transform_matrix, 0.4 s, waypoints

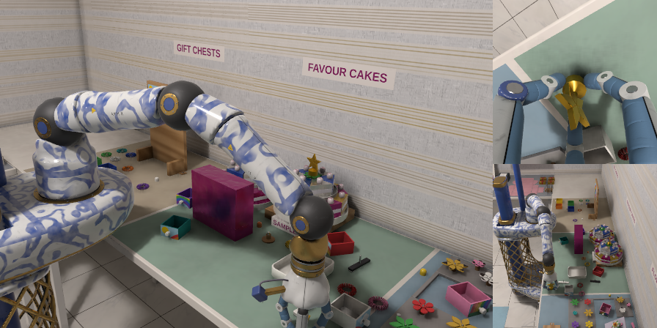R 220 -597 795, 0 0 -100, 84 54 0, 25, tips 0 -21 146, 18 10 146, -18 10 146. Base. Camera -321 -969 1391, 67 65 -36, 70 -71 2
matrix: -0.544 0.839 -0.002 0.220 0.839 0.544 -0.001 -0.597 0.001 -0.002 -1.000 0.795; gripper: 0.025; thumb: 0.000 -0.021 0.146; index: 0.018 0.010 0.146; middle: -0.018 0.010 0.146
base: 0.000 0.000 0.000

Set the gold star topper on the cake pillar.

matrix: -0.544 0.839 -0.002 0.219 0.839 0.544 -0.001 -0.596 0.000 -0.002 -1.000 0.795; gripper: 0.006; thumb: 0.000 -0.008 0.140; index: 0.002 0.000 0.138; middle: -0.001 0.001 0.138
